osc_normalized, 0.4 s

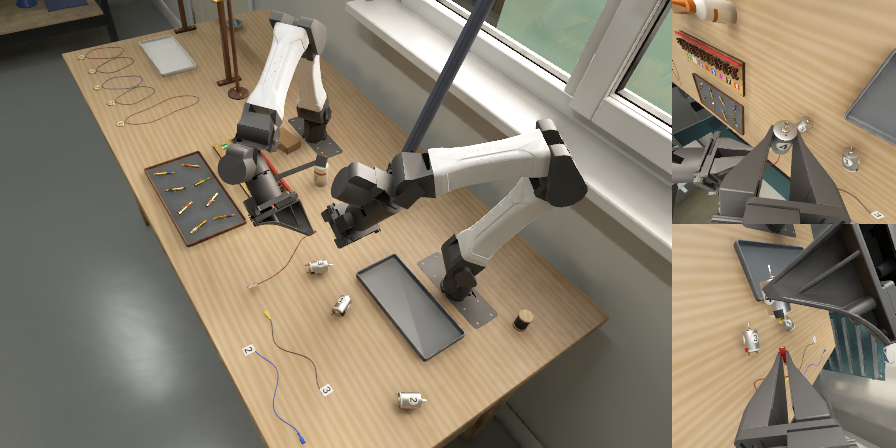R 308 78 118, -8 78 -62, 13 62 77, 6. L 232 107 119, 26 -49 -83, -1 86 -51, 27. Camera 657 628 890, -40 -52 -75, -84 54 6

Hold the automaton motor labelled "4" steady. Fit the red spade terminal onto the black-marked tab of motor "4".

[-0.050, 0.034, 0.004, 0.006, 0.014, 0.024, 1.00, 0.006, -0.005, 0.002, -0.007, 0.031, 0.074, 0.55]
